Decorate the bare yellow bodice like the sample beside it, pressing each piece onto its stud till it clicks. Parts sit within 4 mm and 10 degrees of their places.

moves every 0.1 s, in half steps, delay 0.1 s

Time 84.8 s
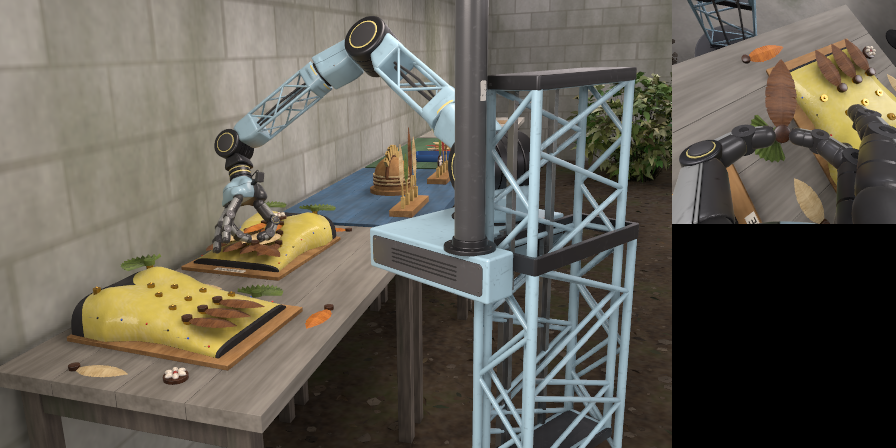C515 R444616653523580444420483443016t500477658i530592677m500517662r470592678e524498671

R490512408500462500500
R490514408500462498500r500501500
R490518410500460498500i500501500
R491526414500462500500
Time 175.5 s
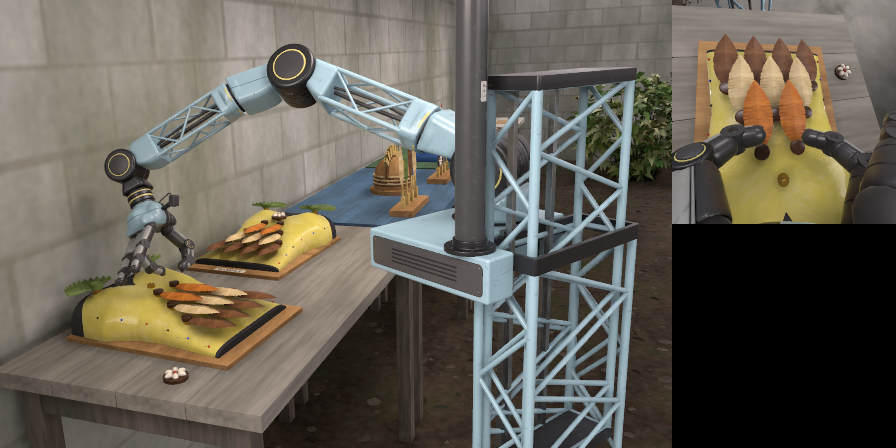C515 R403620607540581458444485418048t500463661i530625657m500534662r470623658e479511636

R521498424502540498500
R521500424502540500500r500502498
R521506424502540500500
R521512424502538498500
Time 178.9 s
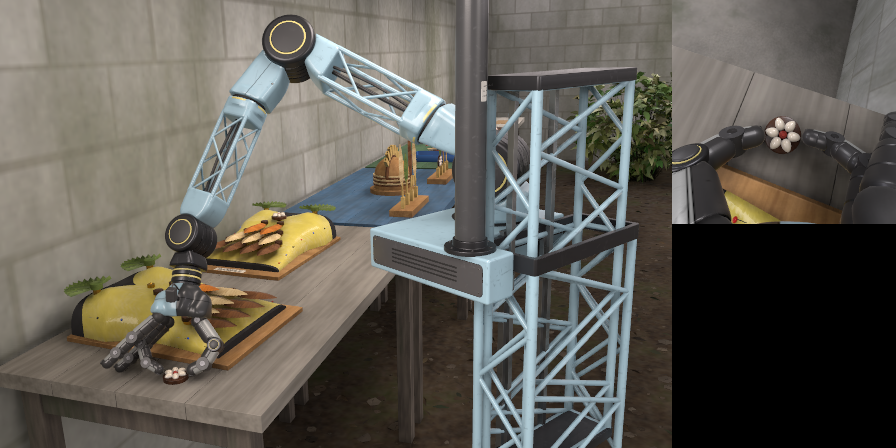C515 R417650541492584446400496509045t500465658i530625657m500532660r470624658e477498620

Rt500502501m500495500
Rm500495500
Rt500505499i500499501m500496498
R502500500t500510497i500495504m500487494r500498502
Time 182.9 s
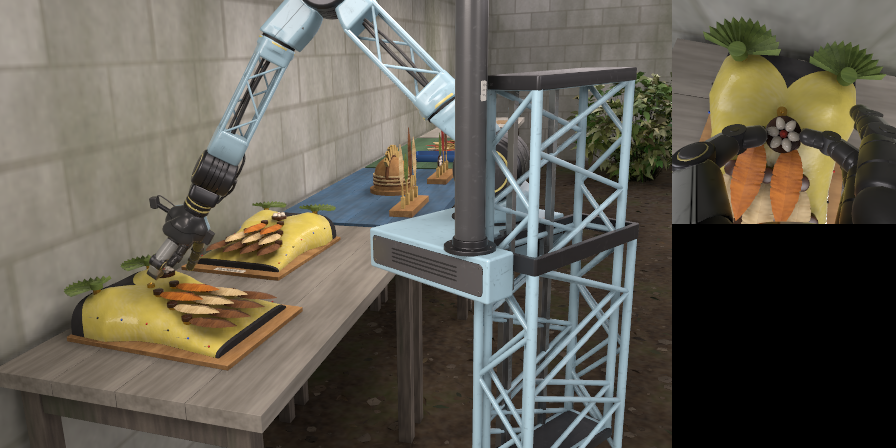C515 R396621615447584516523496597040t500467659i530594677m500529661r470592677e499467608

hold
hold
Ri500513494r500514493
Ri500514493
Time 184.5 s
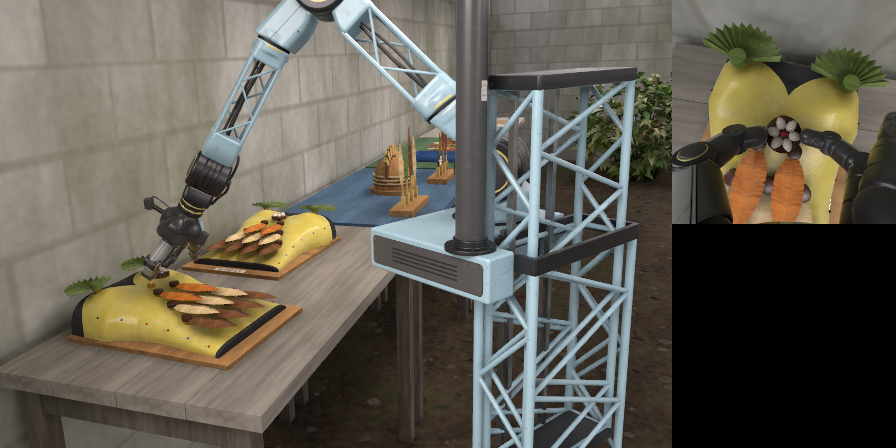C515 R391622616447584515523497597040t500467658i530625657m500530662r470626656e495469606

R486508504500500500500
R496510501
R500512500
R502510502
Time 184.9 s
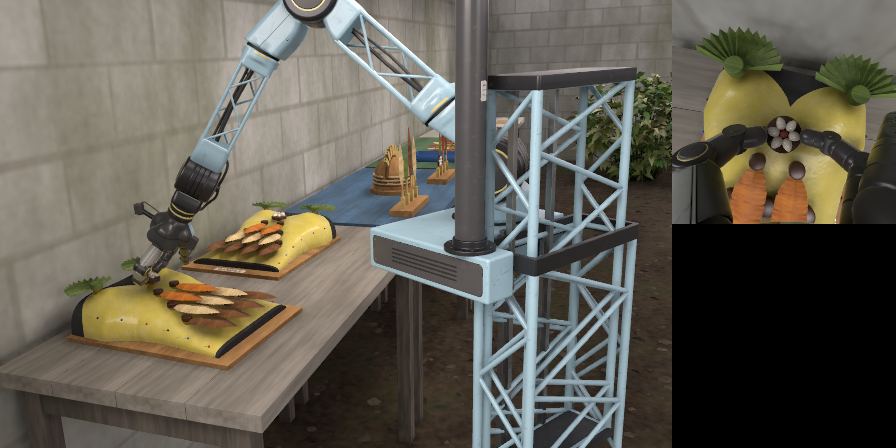C515 R387625616448584515523497597040t500467658i530625657m500530662r470626656e491472604

R502506500
R500506500
hold
R500502500
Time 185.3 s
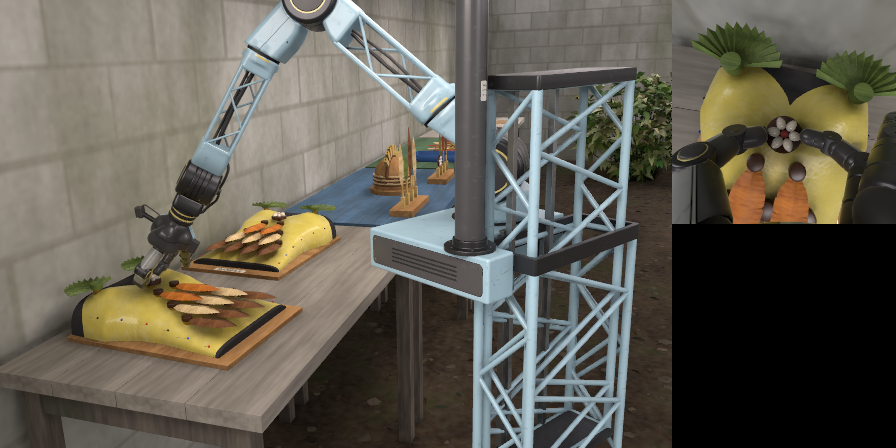C515 R387626617448584515523497597040t500468658i530625657m500530662r470626656e491474606

hold
hold
R500506500
R500512498
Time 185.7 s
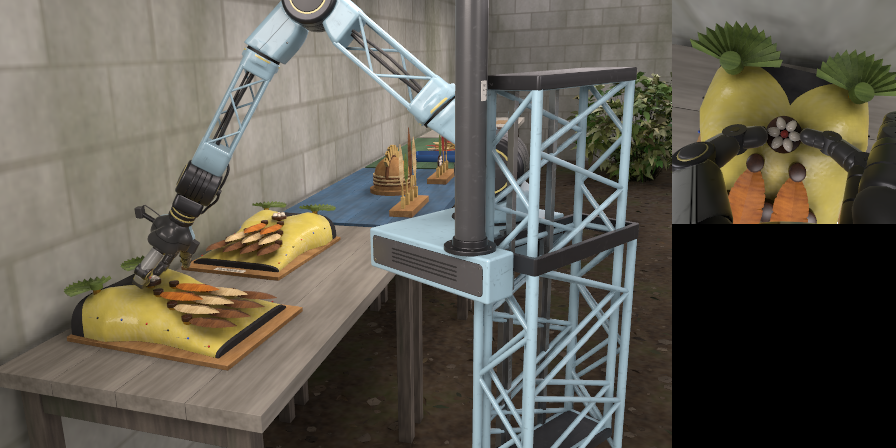C515 R387627617448584515523496597040t500468658i530625657m500530662r470626656e491474606

R500516500
R500518500
R500518500i500502498r500501499
R500522500
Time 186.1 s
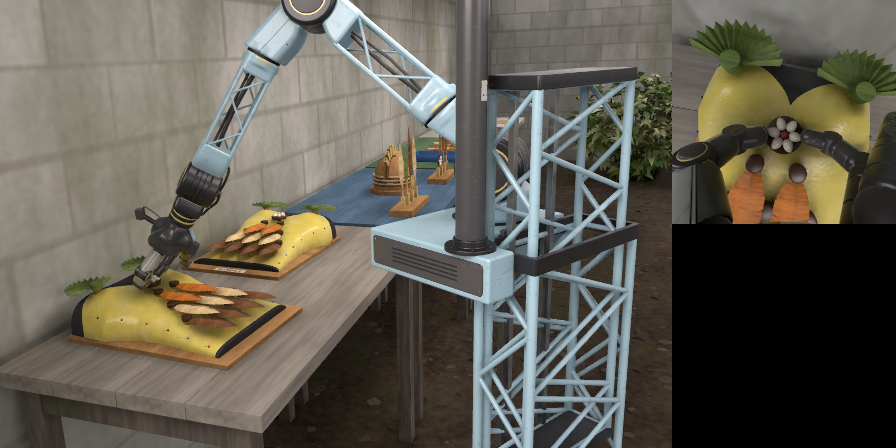C515 R387627617447584516523496597040t500467657i530625657m500531661r470626656e490475608

hold
Rr500501499
R502510498
R502500498
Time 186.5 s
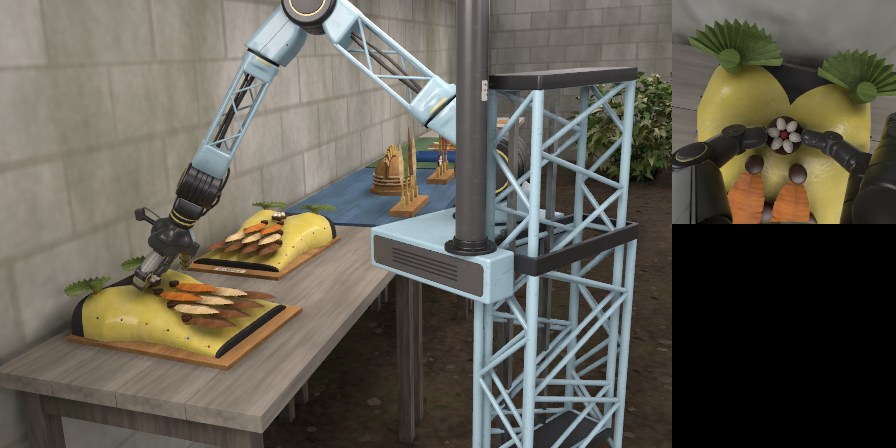C515 R387628617447583516523496597041t500467657i530627655m500531660r470626656e490475608

R500494498
R500488498
R500488498
R500490500
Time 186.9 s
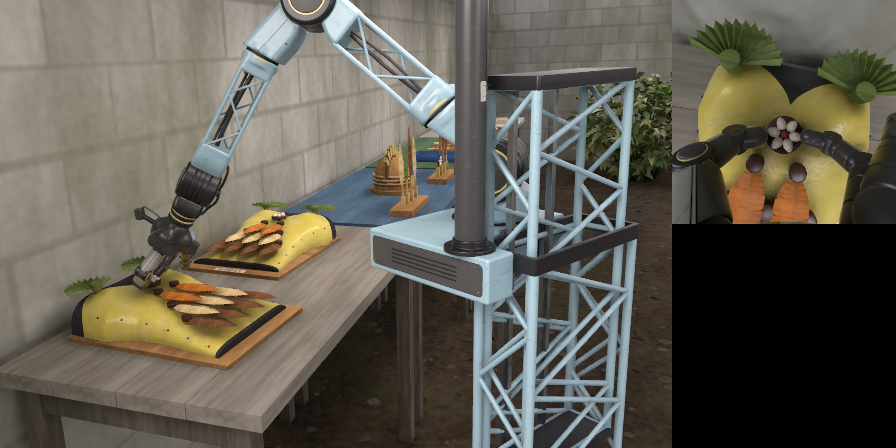C515 R387627617448584516523496597040t500468658i530627655m500531662r470626655e491474605

hold
hold
R500494500t500504498m500492497
R500498500t500499500m500500499r500501500
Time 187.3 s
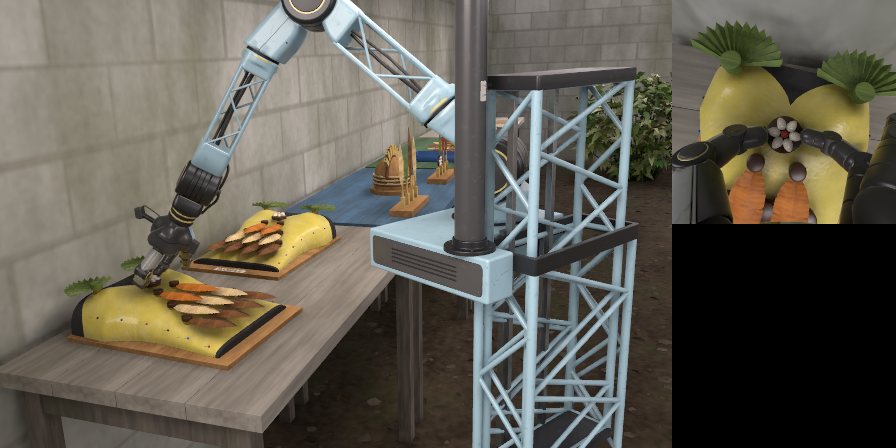C515 R387627616448584515523497597039t500468658i530627655m500531662r470626655e491474606

Rm500501500
R500496500
R502494500t500498500m500502500
R502490500t500498500m500502500
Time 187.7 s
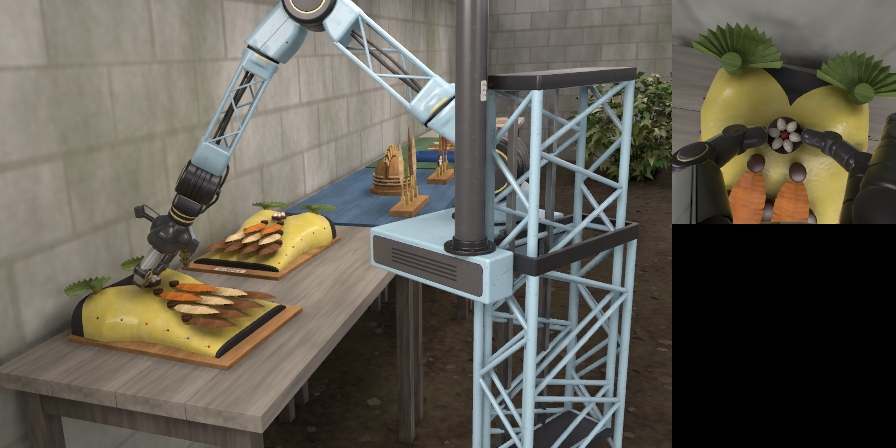C515 R387626616448584515523497597041t500468658i530627655m500531662r470627655e491473606

R502480500t500495502i500499501m500505500r500499501
R506468497t500492507m500507504
R527454494t500489512m500509509r500498501
R553446490t500488515i500499501m500508512r500499501
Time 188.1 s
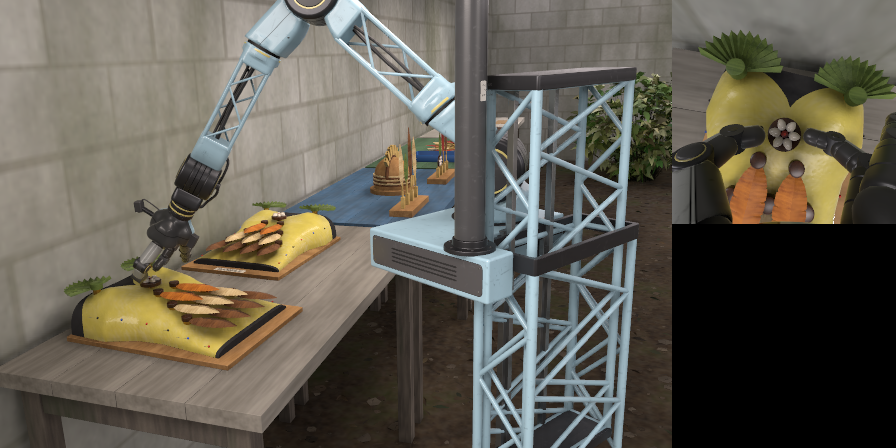C515 R387622616448584515523497597050t500463660i530626656m500536663r470626656e493470601

R573438489t500492512m500507512
R581436485m500504507
R584438483r500499501
R584438483
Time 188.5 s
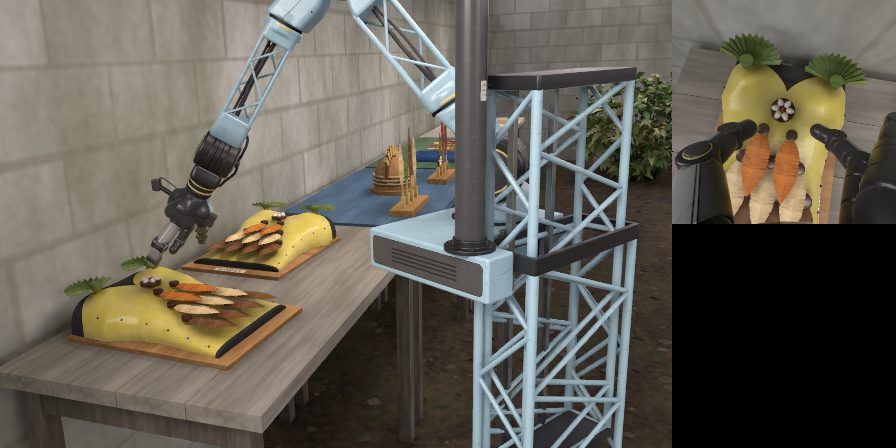C515 R401609614447584516523497597073t500451676i530625656m500547677r470626656e507458597

R583440485
R578442484
R567454486e574462466
R551466490e559474491
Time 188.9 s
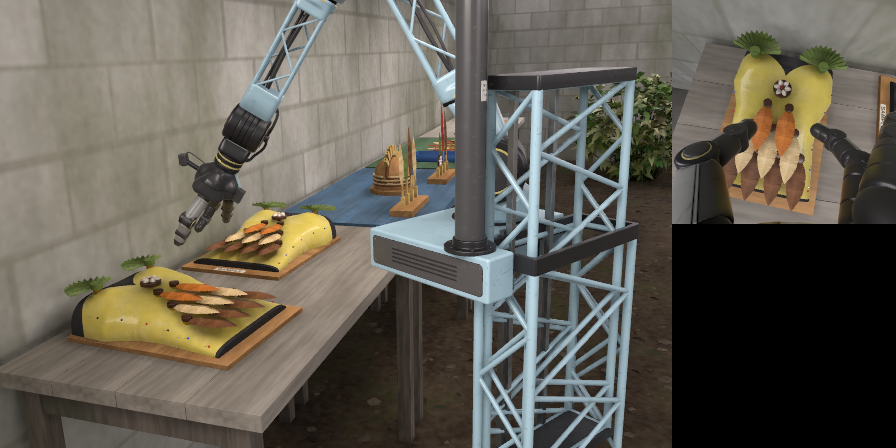C515 R418595610447583516523497597073t500451676i530625657m500547678r470625657e526445587

R532484495e537486502
Re513496504
R502504500500500500500
Re498500502
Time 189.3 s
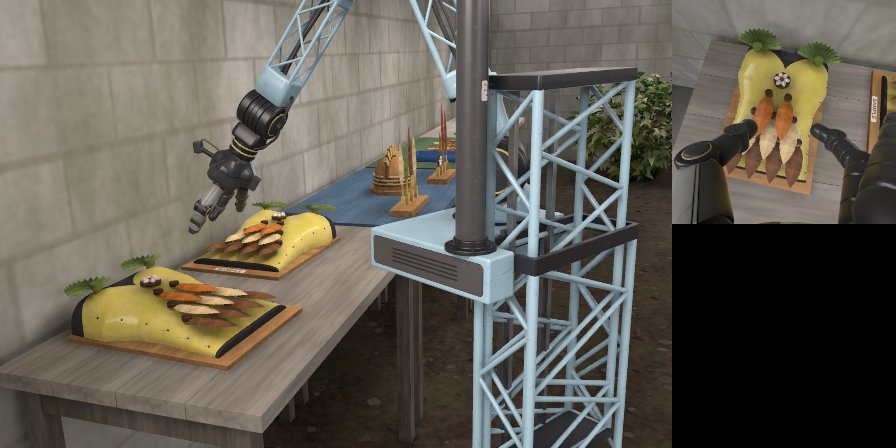C515 R425590608448584516523496597072t500452676i530625657m500547678r470625657e534442586

hold
hold
hold
R500500498
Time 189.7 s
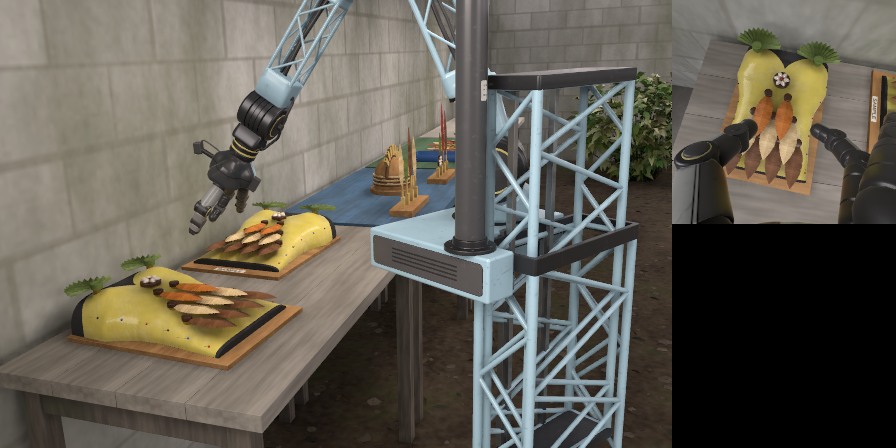C515 R425590609448584516523497597072t500452676i530625657m500547678r470625657e534442586

hold
hold
hold
hold
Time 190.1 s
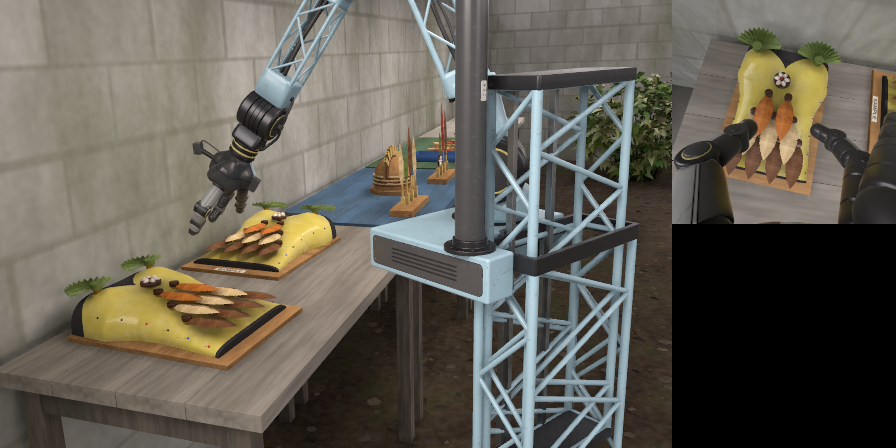C515 R425590608448584516523496597072t500452676i530625657m500547678r470625657e534442586

hold
hold
hold
hold
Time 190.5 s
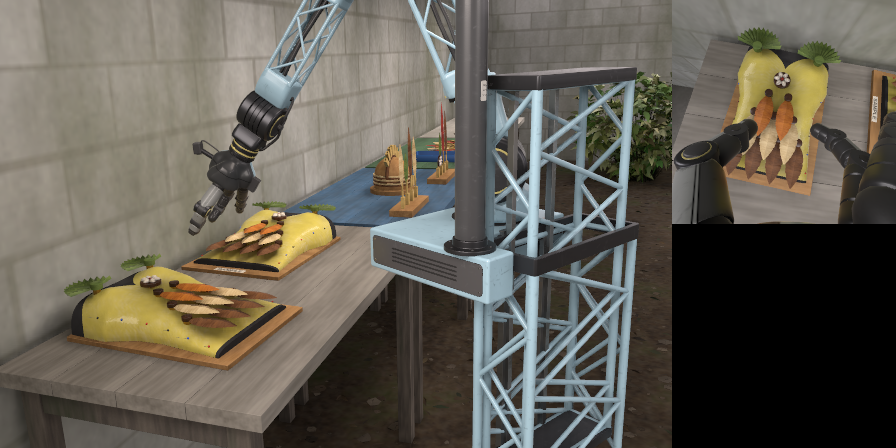C515 R425590608448584516523496597072t500452676i530625657m500547678r470625657e534442586

done
